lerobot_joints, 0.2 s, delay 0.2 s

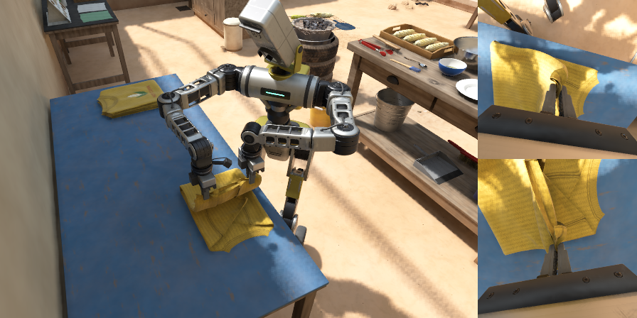R joints 89 27 -89 79 -91 91 -85, 515 -120 947, -1 0 -100, 67 74 0, 4. L joints 95 16 -96 102 -86 85 -137, 383 1 947, 0 0 -100, 68 74 0, 8. Torso joints 405. Base. Camera 1213 278 1795, -71 -28 -65, -36 93 0
{"right_j1.pos": 88.9, "right_j2.pos": 26.6, "right_j3.pos": -88.8, "right_j4.pos": 79.2, "right_j5.pos": -90.8, "right_j6.pos": 90.5, "right_j7.pos": -85.0, "right_grip.pos": 4, "left_j1.pos": 94.6, "left_j2.pos": 15.9, "left_j3.pos": -95.6, "left_j4.pos": 101.9, "left_j5.pos": -86.5, "left_j6.pos": 85.0, "left_j7.pos": -136.9, "left_grip.pos": 7, "t1.pos": 405.1, "forward.pos": 0.0, "left.pos": 0.0, "turn_left.pos": 0.0}

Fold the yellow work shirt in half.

{"right_j1.pos": 86.2, "right_j2.pos": 22.7, "right_j3.pos": -90.0, "right_j4.pos": 73.7, "right_j5.pos": -92.7, "right_j6.pos": 87.6, "right_j7.pos": -86.5, "right_grip.pos": 0, "left_j1.pos": 91.7, "left_j2.pos": 17.9, "left_j3.pos": -98.0, "left_j4.pos": 100.7, "left_j5.pos": -89.7, "left_j6.pos": 82.5, "left_j7.pos": -139.8, "left_grip.pos": 6, "t1.pos": 405.2, "forward.pos": 0.0, "left.pos": 0.0, "turn_left.pos": 0.0}
